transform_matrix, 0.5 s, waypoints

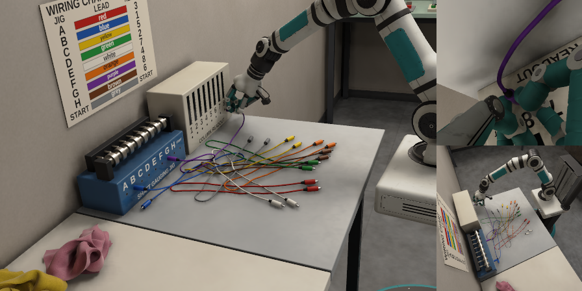R 732 -102 51, 51 13 -85, 83 20 53, 19, tips 0 28 100, 26 -8 108, 11 6 140, -10 4 140, -26 -9 108. Camera -70 1227 666, 50 -75 -43, -85 -52 -8
matrix: -0.239 0.826 0.511 0.732 0.971 0.203 0.126 -0.102 0.001 0.527 -0.850 0.051; gripper: 0.019; thumb: 0.000 0.028 0.100; index: 0.026 -0.008 0.108; middle: 0.011 0.006 0.140; ring: -0.010 0.004 0.140; little: -0.026 -0.009 0.108

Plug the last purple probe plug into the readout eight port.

matrix: -0.110 0.820 0.562 0.740 0.994 0.091 0.061 -0.100 -0.001 0.566 -0.825 0.052; gripper: 0.003; middle: -0.006 0.003 0.132; ring: 0.007 0.003 0.132; little: -0.026 -0.009 0.109
